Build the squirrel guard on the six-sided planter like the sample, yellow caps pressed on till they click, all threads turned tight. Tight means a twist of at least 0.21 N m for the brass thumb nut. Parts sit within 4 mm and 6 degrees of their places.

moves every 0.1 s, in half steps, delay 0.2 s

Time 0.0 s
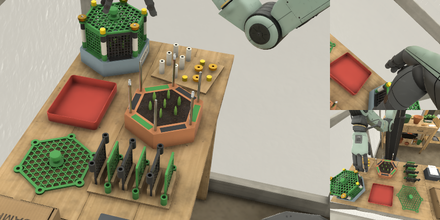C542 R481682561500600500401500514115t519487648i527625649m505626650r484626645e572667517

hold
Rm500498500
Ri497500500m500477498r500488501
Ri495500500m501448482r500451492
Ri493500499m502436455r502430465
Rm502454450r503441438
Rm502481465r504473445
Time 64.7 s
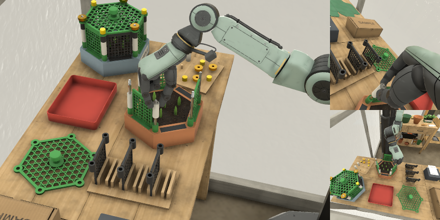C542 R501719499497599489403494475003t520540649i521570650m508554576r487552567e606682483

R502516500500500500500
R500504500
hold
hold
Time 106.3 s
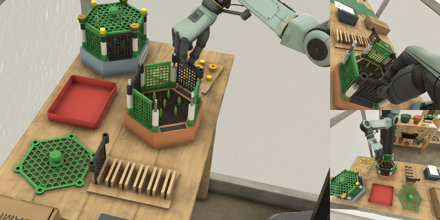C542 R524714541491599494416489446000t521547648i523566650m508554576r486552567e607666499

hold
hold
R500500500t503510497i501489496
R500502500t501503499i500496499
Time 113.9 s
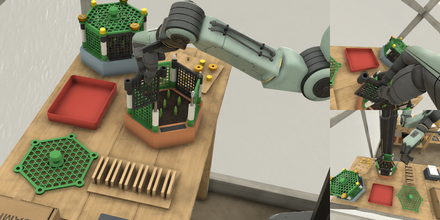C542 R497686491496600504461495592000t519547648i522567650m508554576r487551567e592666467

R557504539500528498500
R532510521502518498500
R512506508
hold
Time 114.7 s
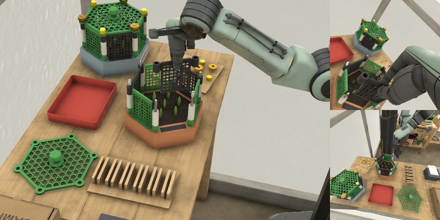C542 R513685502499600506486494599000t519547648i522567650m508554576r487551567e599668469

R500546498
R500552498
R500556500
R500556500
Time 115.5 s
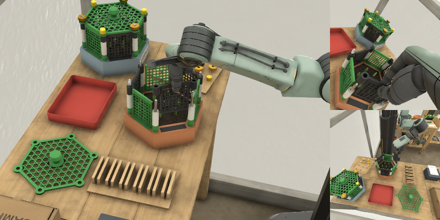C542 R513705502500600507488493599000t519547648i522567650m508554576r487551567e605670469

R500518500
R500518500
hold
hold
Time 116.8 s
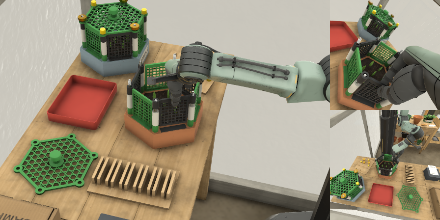C542 R514717502500600507488493599000t520547648i522567650m508554576r487551567e607671469

hold
R500502500t502510496i502490496
Rt501503499i501496499
R500500500t500499500i500501500
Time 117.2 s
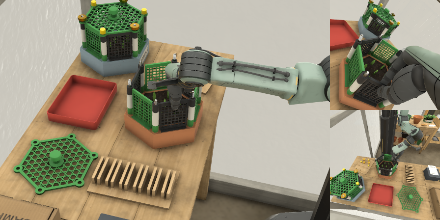C542 R514719502499600508488492599000t520547648i522567650m508554576r487551567e608671469

R500498500
R500496500t500499500
R500492500i499501500
R500474500t500497500i499503500
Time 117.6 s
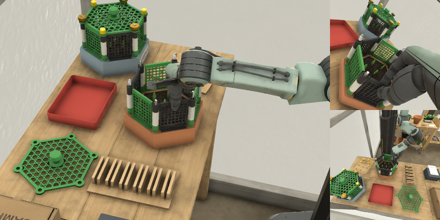C542 R514719502499600508488492599000t520545648i522568650m508554576r487551567e608671469

R502454500t500492500i499507500m500499503r500499504
R500446500t500493500m500499504r500499506
R500450500m500499509r500499506
R500470500m500500506r500499507
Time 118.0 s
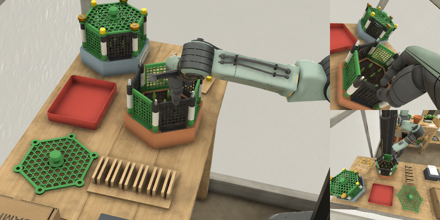C542 R514712502499600508488492599004t520540648i521573650m508554578r487551569e608671469

Rm500501505r500499506
R500500500m500500503r500499505
Rm500500503
Rm500499503
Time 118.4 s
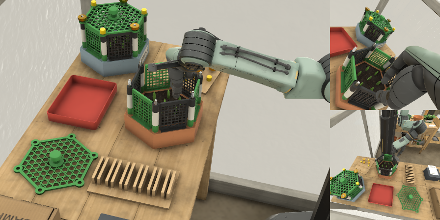C542 R514707502499600507488492599008t520537648i521576650m508553585r487549578e606671469

Rt500494502i500507502m499499508
Rt499480503i499523503m498504526
Rt500467502i506533502m498528549
Rt500458498i506536498m499565552
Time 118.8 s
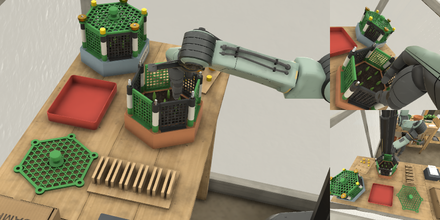C542 R514706502499600507488492599013t519534650i521580651m508552593r487549579e606671469

Rt501469496i507526496m502560532
Rt500482496i506516496m502544509
Ri504507498m502519500
Rm500509500
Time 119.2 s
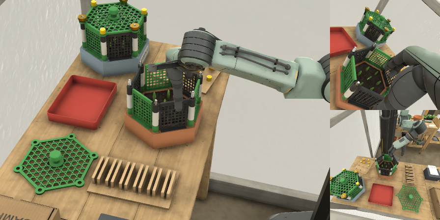C542 R514707502499600507488492599107t520491649i528621650m507613650r487549579e606671469

hold
hold
hold
R485486496500492500500t500505501i500497501m500499500
R464476490500482500500t500509501i500493501m500496500
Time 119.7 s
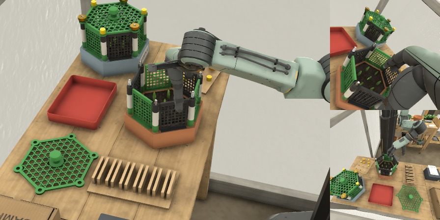C542 R514707502499600508488492599115t519487647i531626649m508626650r487549579e606671469

R432478481500470500500t500512501i500490501m500492500
R404488473500460500500t500512501i500489500m500490500
R392492471500454500500t500511500i500490500m500490500
R390492472498452500500t500511500i500490500m500490500
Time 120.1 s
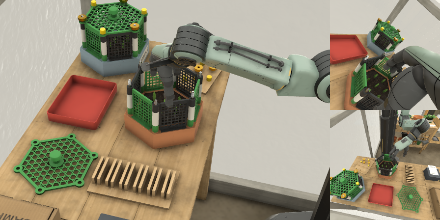C542 R503703499498600507471492595101t519498649i530616650m508620650r487549579e601669469

R390490472498454500500t500511500i500490500m500489500
R390488472498454502500t500511500i500489500m500489500
R390490470498454502500t500511500i500489500m500489500
R391490469498454502500t500509500i500489500m500489500
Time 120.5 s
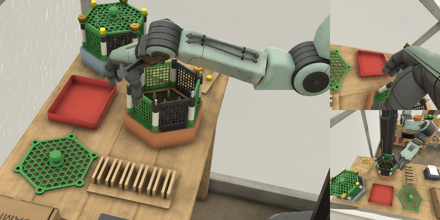C542 R478701492497600506439494579074t519511649i530603650m508606650r487549579e588664469

R390490470498452502500t500509500i500489500m500489500
R392490471498454502500t500507500i500495500m500489500
R405490475498460502500t500502500i500496500m500495500
R417492479498464502500t500498500i500499500m500499500
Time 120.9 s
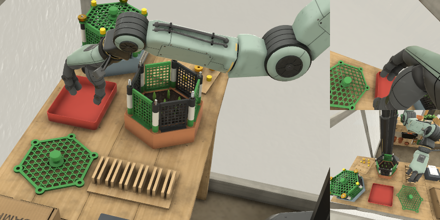C542 R454699485496600504415495553048t519523649i530589650m508592650r487549579e571655470

R426496482498468502500t501503499i500496499m500499499
R441506486498474502500t500501500i500499500m500498500
R460512488498480502500t500503500i500498500
R481510495t500499500i500501500m500501500
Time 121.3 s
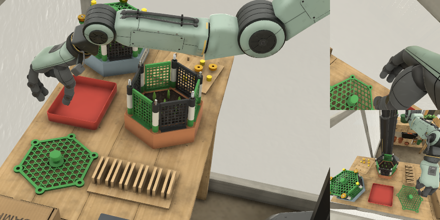C542 R436698481496600502404496529042t520525648i530586650m508588649r487549579e556641472

Rt500500501m500499500
Rt500499500
Rt500501500
R500502500
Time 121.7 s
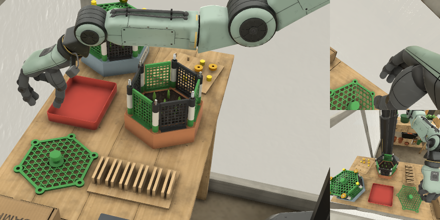C542 R432700480495600501403495523042t519526649i530586650m508587650r487549579e550634473

R500510500e500508500
R500520500e500522500
R500532500e500534500
R500542500e500540500
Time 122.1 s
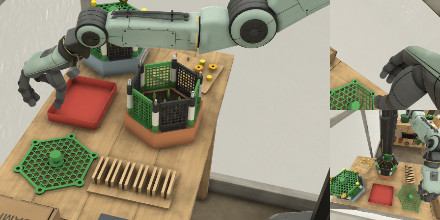C542 R432701480495600501403495523041t519526649i530586650m508586650r487549579e551635473

R500550500e500540500
R500548500e500540500
R500542500e500540500
R500540500e500540500
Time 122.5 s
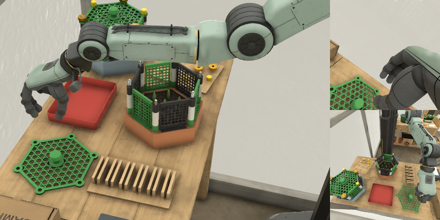C542 R432711480495600501403495523041t519526649i530586650m508586650r487549579e550643473

R500540500e500542500
R500544500e500544500
R500542500e502544500
R500542500e502542500
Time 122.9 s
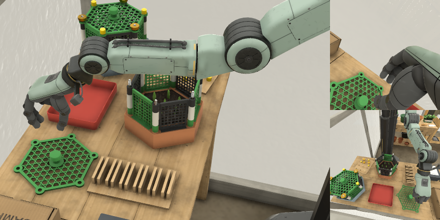C542 R432721480495600501403495523041t519526649i530586650m508586650r487549579e550652473

R500540500e502542500
R502542500e502544500
R502540498e502542500
R500540498e500540500
